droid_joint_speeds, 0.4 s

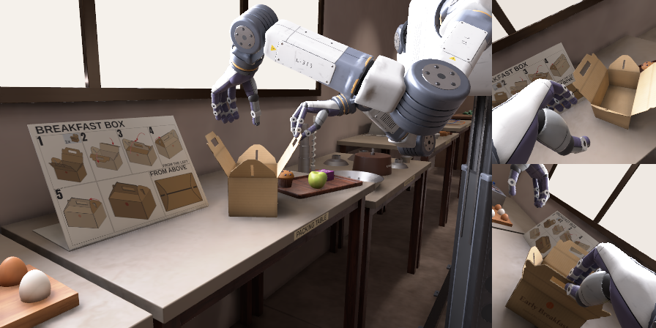R joints -8 0 -42 129 -31 -57 29, 436 38 1018, 50 22 -84, 83 15 54, 0, tips 15 39 124, 20 51 125, 4 51 123, -13 48 121, -27 49 109. L joints 39 45 -19 90 86 -82 -15, 566 262 1081, -16 -31 -94, -75 65 -8, 59, tips 15 -10 125, 21 -84 126, 4 -84 125, -12 -85 122, -27 -87 109. Torso joints 807. Base. Camera 457 1116 1138, 12 -97 -19, -99 -12 0

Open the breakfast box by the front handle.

[0.03, -0.02, -0.07, -0.04, -0.13, -0.05, 0.12, 1.00, 0.000, 0.000, 0.000, 0.000, 0.000, 0.000, 0.000, 0.000, 0.000, 0.000, 0.000, 0.000, 0.000, 0.000, 0.000, 0.00, 0.00, 0.00, 0.00, 0.00, 0.00, 0.00, 0.38, 0.000, 0.000, 0.000, 0.000, 0.000, 0.000, 0.000, 0.000, 0.000, 0.000, 0.000, 0.000, 0.000, 0.000, 0.000, 0.000, 0.000, 0.000, 0.000]
